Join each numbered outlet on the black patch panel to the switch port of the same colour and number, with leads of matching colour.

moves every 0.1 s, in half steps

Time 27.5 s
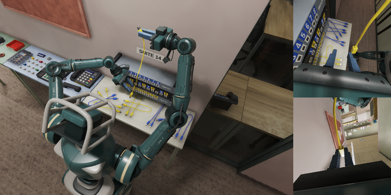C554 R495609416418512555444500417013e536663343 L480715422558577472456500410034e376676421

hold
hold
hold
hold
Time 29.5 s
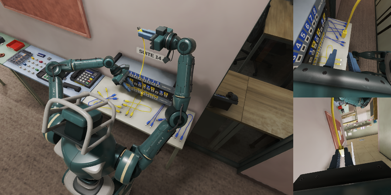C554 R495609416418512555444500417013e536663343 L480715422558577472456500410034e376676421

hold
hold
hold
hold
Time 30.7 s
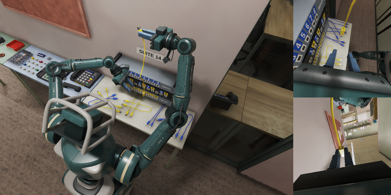C554 R495609416418512555444500417013e536663343 L480715422558577472456500410034e376676421

hold
hold
hold
hold
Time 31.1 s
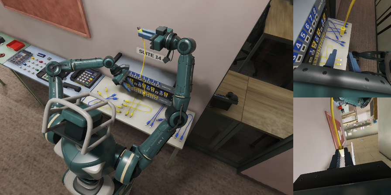C554 R495609416418512555444500417013e536663343 L480715422558577472456500410034e376676421

hold
hold
hold
hold
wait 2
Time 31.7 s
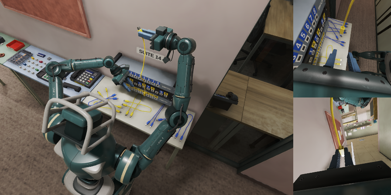C554 R495609416418512555444500417013e536663343 L480715422558577472456500410034e376676421

L513504496
L531510490502500499500
L554516483505500497500
L566518479506498495500
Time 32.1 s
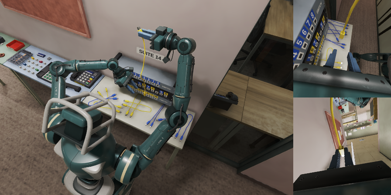C554 R495609416418512556444500417013e536663343 L488717419559577473456503410034e381676422

L557512479506498495500
L539506483
L521502492
hold
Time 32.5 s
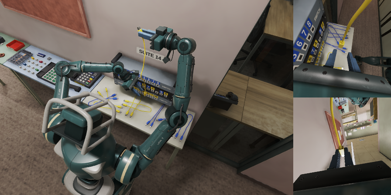C554 R495609416418512555444500417013e536663343 L496718417560576476457505410034e388675422

L500500500
hold
hold
hold
L510500502499502498500
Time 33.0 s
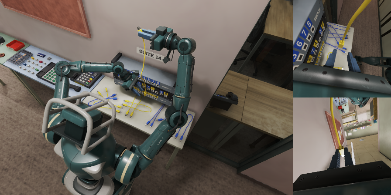C554 R495609416418512555444500417013e536663343 L496718417560576476457505410034e388675422

L521498503501502497500
L530500497501504497500e526498498
L531500490
L524500490499502498500
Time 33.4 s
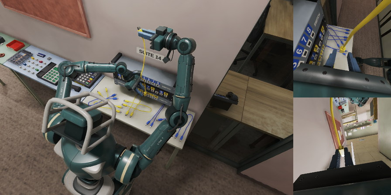C554 R495608416418512556444500417013e536663343 L501718416561575474455506411034e393675422

L515500495
L507500496
hold
hold
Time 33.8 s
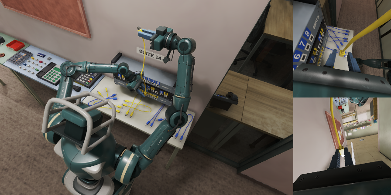C554 R495609416418512556444500417013e536663343 L503718415561575474455506411034e395676422

L500500500502500499466
hold
L498500501500500500500
hold
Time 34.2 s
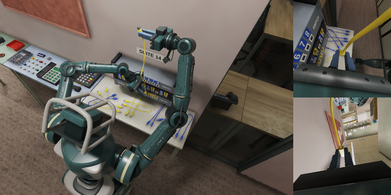C554 R495609416418512555444500417013e536663343 L503718415561575474454507411015e395676422

hold
hold
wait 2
R509518496 L505510502505504502500
R518538491500502500500 L508522503512508505500
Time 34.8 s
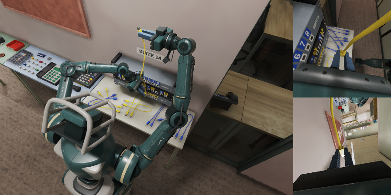C554 R495610416418513555444500417013e538665343 L503719415561575474454508412014e396676422

R534566483496508497500 L512532503520514508500
R541586475493512490500 L512532503527520509500
R544596472489516487500 L510530502529522510500
R543598475489520486500e556544433 L508526503529522510500
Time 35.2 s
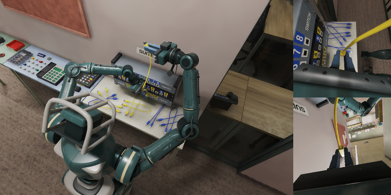C554 R504627411424519562437500422013e552677334 L506726416553583481441519421014e402676420

R544598476486522485500e546536426 L506524504529520510500
R545598474483524484500 L508524503529520510500
R545600474483526484500 L508522503529522510500
R543600475481526485500 L506520504529522510500e531486481
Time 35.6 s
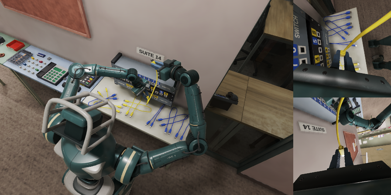C554 R513648406439534572424500436013e561684318 L508731416544590492428529437014e409674417

R544596476480526485500 L506520504529522510500e530484479
R541592475479526484500 L506520504528522511500
R541592475478528486500 L506520504528522511500
R542590477479528488500 L505520502529520510500
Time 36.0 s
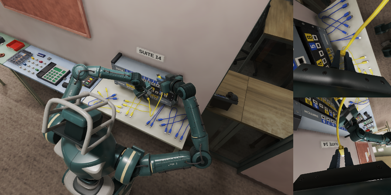C554 R522669401459551576412500453013e565690307 L509735417536593505417534457014e415671413

R542590477477528489500e504514458 L507520501529520510500
R541590475475528490500e503512461 L507520501529522510500
R541592475476526492500 L506520504529522510500
R544596476477526493500 L506518504529522510500
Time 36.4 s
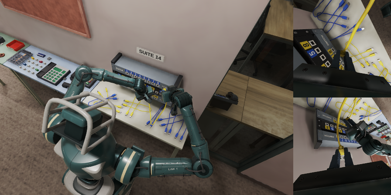C554 R531688396478566572404500472013e566694298 L510739418531593520409535479014e421669409

R546598475477528493500 L506520504528520511500
R545598474476528496500 L506520504528520511500
R543598475477524498500 L506520504529522510500
R543600475479522499500 L508520503529522510500
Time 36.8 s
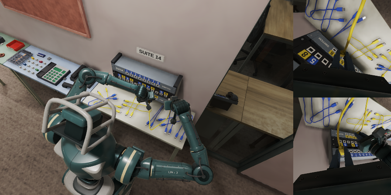C554 R541710390494578563400499491013e566699292 L512743419528589535404529501014e426668404

R545600474481520498500 L509522505529522510500
R544592476484518499500 L507522505529522510500e523510489
R533572482488512499500 L507522505529522510500e520524504
R523550487493508499500 L509522505528520511500e517534512
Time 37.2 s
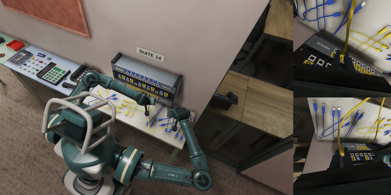C554 R550729385502584553400500504013e566705287 L514748420528582550404519522014e431670402

R512526492 L510524506528520511500e518538514
L511528508529522510500e518542514
L514532515529522510500e520546513
L520536523525518510500e520548510
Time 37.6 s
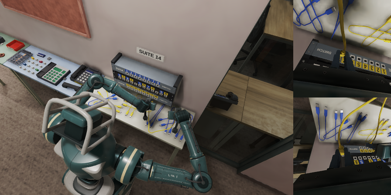C554 R551732384503585552400500506013e566706286 L516754422531572562408505540014e435679405

L522530532516512506500e512550516
L520520532e503546521
L511510523
L504504509
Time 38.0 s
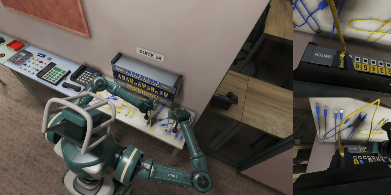C554 R551732384503585552400500506013e566705286 L520759428532569565410500544014e437688408

hold
L500500500
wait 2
R500500500 L502498504
L506498508
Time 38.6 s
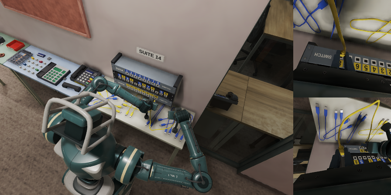C554 R551732384503585552400500506013e566706286 L520759428532569565410500545014e437688408

L507498510499498498500
L507500510
L505500511500500500500
L505500511
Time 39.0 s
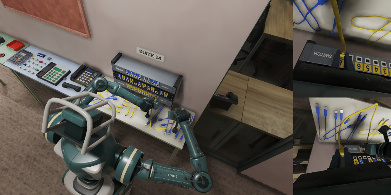C554 R551732384503585552400500506013e566706286 L522759430532569565410500544014e437689408

L505500511
L505500511e498512505
Le496512506
hold
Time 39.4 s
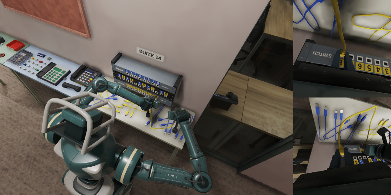C554 R551732384503585552400500506013e566706286 L522759432532569565410500544014e437691409

hold
hold
L505504511
L509506518
L511508523
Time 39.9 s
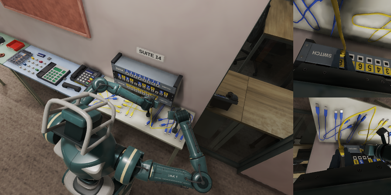C554 R551732384503585552400500506013e566706286 L523759433532569565410500544014e438692409

L511510523
L511512522
hold
hold
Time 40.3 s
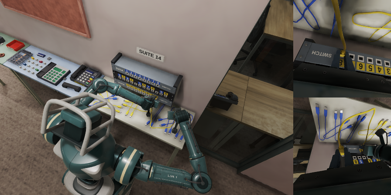C554 R551732384503585553400500506013e566706286 L523759433532569565410500544014e438693409

L505506511
L501500502499500498510
L500500500499500498508
L500500500
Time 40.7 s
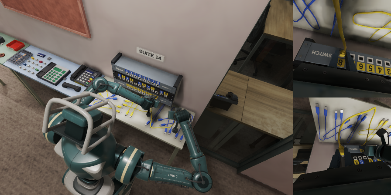C554 R551732384503585552400500506013e566706286 L523759433532569565410500544022e437692409

hold
R499500503 L500498500
R491504513498502501500 L498492496
R480506528496506502500e505482538 L493480490
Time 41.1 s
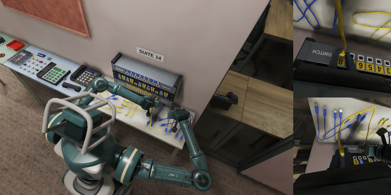C554 R550733386503586552400500507013e566705287 L523758433532569565410501544022e437692409

R466508545494516501500 L472458474499502503500
R457508559491524500500 L449438458497504504500e457436508
R455510562487526502500 L427434464495506503500e433430517
R456510561487528502500 L412442483493508504504e411440528
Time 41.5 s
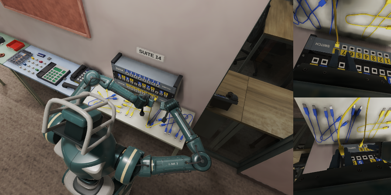C554 R541734398511589544403500524013e567699305 L511745426533571562412500547022e428680411

R459510562487528502500 L402450501491510504500e396452533
R462510563488528503500 L401452506490512507500e388460530
R472514569491524504500 L399456511490514507500e383470524
R480518572493518504500 L400458513488514508500e375480518
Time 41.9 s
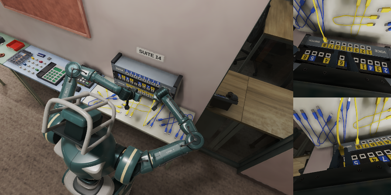C554 R534737413516593533409501542013e562694327 L490735427536576554417500555026e405672417

R496518560496510502500 L397462517488514508500e375490512
R509512540 L398462519488514508500e376498505
R510506520 L398462519489514510500e377506498
R504504507 L398462519489514510500e379514490
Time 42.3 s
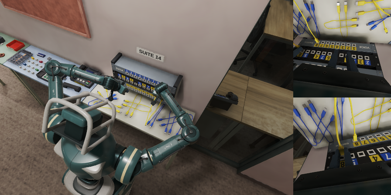C554 R535740420517593532411500545013e558694336 L468727431536582544423500563026e378671419

L397464521489514510500e385522483
L397464521489514510500e391526477
L397462521491514509500
L397462521493514508500
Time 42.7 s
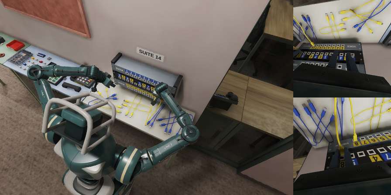C554 R535740420517593532410500545013e558694336 L446719435535587534430500571026e355677414

L395464522493512508500
L396462524493508508500
L398462523496506506500e436532464
L401464521497504504500e442532464
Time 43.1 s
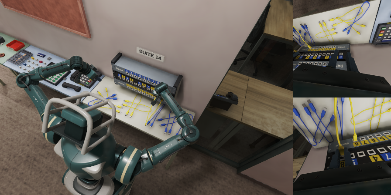C554 R535740420516593532410500545013e558694336 L424711440534590529434500575026e338685407

L419472517e457528472
L444482512e473520482
L472490507
L490496503
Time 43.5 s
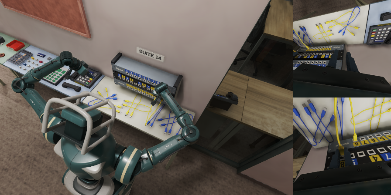C554 R535740420517593532410500545013e558694336 L414708442533590528434501575026e332689403

hold
hold
R508498498497500499500
R517498498
R515498504
